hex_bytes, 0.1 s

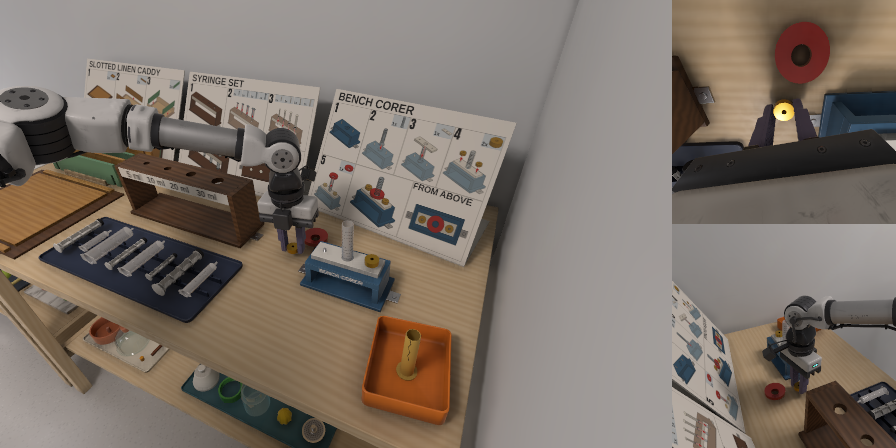R -100 502 593, 0 100 0, 97 0 -24, 26. Base. Camera 529, -1 60 80, 100 1 0

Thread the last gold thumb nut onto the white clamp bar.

7DA83E74E7FF80364CD33800800800
